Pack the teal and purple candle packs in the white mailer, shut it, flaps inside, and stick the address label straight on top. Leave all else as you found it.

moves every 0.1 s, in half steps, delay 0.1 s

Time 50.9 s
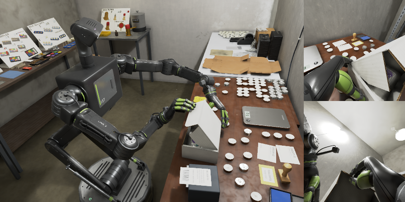C533 R538650461595500468500400500000t516539624i523553626m504554626r487553621l473553608e461658408 L565677466463579451420500560096t515512623i521397625m504394625r487393621l472396602e514641562

R492488502505500520500t500505499i499497499m500499500 Li501507502
R493496499503498512500t500499500i500502500m500502500r500502500l500501500 L495498498i501505501
R491494495503494516500t500497500i500504500m500504500r500504500l500503500 Li500503500
R487486491507490528500t500495500i501506500m500506500r500505500l500506500 Li500502500
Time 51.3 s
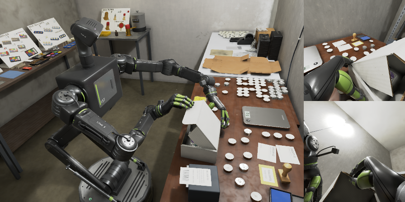C533 R536648462594514469514401496002t516537625i523555626m504555626r487554621l473553608e460657405 L565678465463579451420500561096t515513623i522401626m504394625r487393622l472396602e514642561

R481478489508484540500t499483499i501518499m500517499r500514500l499514501e492470455
R477472489510482548500t499478500i500525498m500519500r500519500l499523501e493462452
R477468489512482552500i498522498e494458459 Li499502501
R482466491510484553500i498510499m500510500r500512500l500513500e500454467 Li499503501
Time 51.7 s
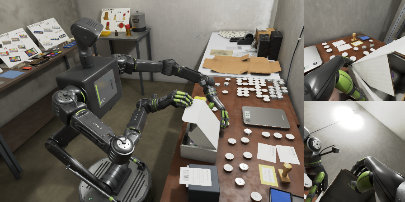C533 R532645460587545482545411492039t515520624i523576625m504573625r487570622l472572610e458650396 L565678465462579451421500561096t515512623i522402626m504394625r487393621l472396602e514642561

R494462492509492556500t500497500i498501500r500507500l500506499e515448490 Li499502500
R506456495509500556500i499498501e529438510
R514452498509504556500l500502500 L497498499
R522454494509508556500i500499500 Li499500500
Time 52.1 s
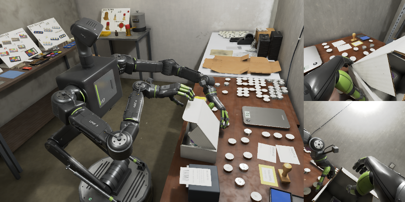C533 R532637458562578491577437488051t515514624i521580625m504580625r487580622l472581609e463637397 L565678465462579451421500561096t515512623i521403626m504394625r487393622l472396602e514642561

R537468493509514551500i500499500e536434543 Li500494499
R551482491509518547500e531430547 Li500492499
R553492490508518536500e525446543 Li500493498
R542498491505516524500e518464538
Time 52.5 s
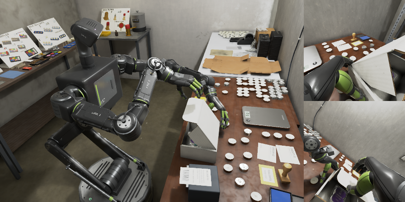C533 R540632457528596493592472474050t515514624i521579625m504580625r487580622l472582609e470623406 L565677465462579451421500561096t515512623i521396625m504394625r487393621l472396602e514641561

R522504494
R505494497
hold
R496498497502500499500
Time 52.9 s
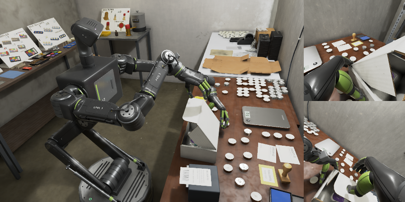C533 R544632456520598493593479469050t515514624i521579625m504580625r487580622l472582609e472621409 L565678465462579451421500561096t515512623i520399626m504394625r487393621l472396602e514642561

hold
hold
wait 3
L496496497
hold
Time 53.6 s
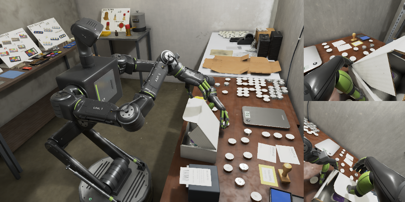C533 R544633456520598494593479469050t515514624i521579625m504580625r487580622l472582609e472622409 L565678465462579451421500561096t515512623i520399626m504394625r487393621l472396602e514642561

R496498497
hold
hold
R501518497 L496498500
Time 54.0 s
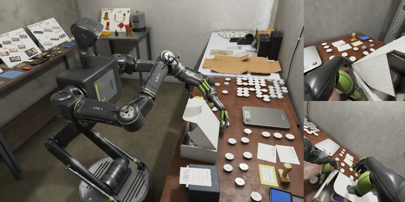C533 R544633456520598494593479469050t515514624i521579625m504580625r487580622l472582609e471622409 L565678465462579451421500561096t515512623i520399626m504394625r487393621l472396602e514642561

R505538497498502501500 L494498501
R499546498 L494498501i501495498
R488546503 L494498501i501494498
R479546503 Li501494498
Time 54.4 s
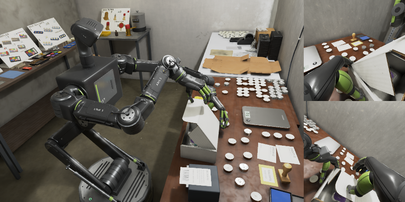C533 R544641456519598493593480468050t515514624i521579625m504580625r487580622l472582609e471627408 L564678465462579451421500561096t515512623i521398625m504394625r487393621l472396602e514642562

R478544504 Li501494498
R482544504 Li500497499
R488542503 L497498499i500499500
R497538499 Li500502501
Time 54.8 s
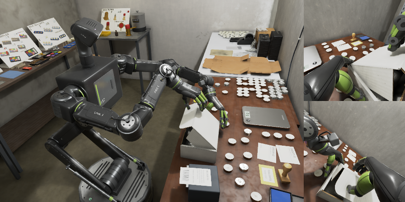C533 R541651457519598493593480468050t515514624i521579625m504580625r487580622l472582609e469634407 L564678465462579451421500561096t515512623i521392624m504394625r487393621l472396602e514642562

R506532495
R510530493
R511532495e496512497
R511532495500500496500t500503500e496512495
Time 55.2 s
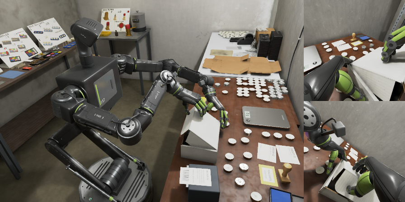C533 R542658457519598493593480469053t515512624i521579625m504580625r487580622l472582609e469637406 L564678465462579451421500561096t515512623i521394624m504394625r487393621l472396602e514642562

R510532493498500492500
R503532496497500490500t501506500
R496530500498500492500t501507500
R487528502i500497500m500498500r500494500l500494500 Li500502501
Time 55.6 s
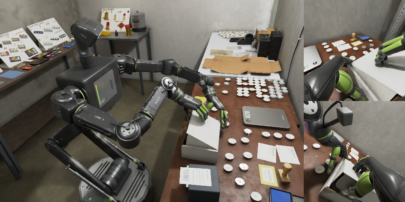C533 R543665456524597492592475469055t514510624i521579625m504581625r487580622l472582609e467642405 L564678465462579451421500561096t515512623i521393624m504394625r487393622l472396602e514642562

R483526501t501510499i500496499m500497500
R487518502t501509499 Li500502501
R493508499r500499500
Ri500496500
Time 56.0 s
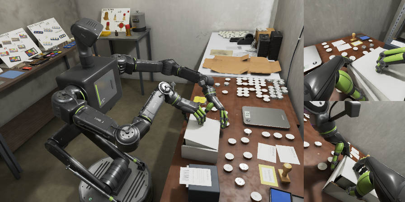C533 R541669457526596491591473469056t515510624i521579625m504583625r487576622l472576609e466644404 L564678465462579451421500561096t515512623i521394624m504394625r487393622l472396602e514642562

hold
Rt501510499i500495500
Li500502501
Rt501510500
R494504501500500500500t500508500i500497500m500496500r500501500l500502500
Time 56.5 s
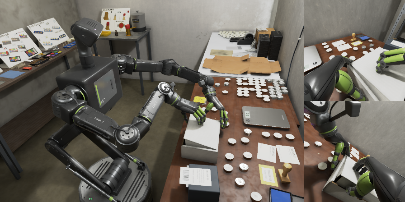C533 R541669457526596491591473469056t515510624i521579625m504583625r487576622l472576609e466644404 L564678465462579451421500561096t515512623i521394624m504394625r487393622l472396602e514642562

R489504501t500501500i500504500m500501500r500507500l500509500
R486504502t500496500i500508500m500504500r500511500l501510500
R486506502502502504500t500495500r500510500l501509500
R484508503501502506500t500490500i500511500m499507500r500511500l501508499
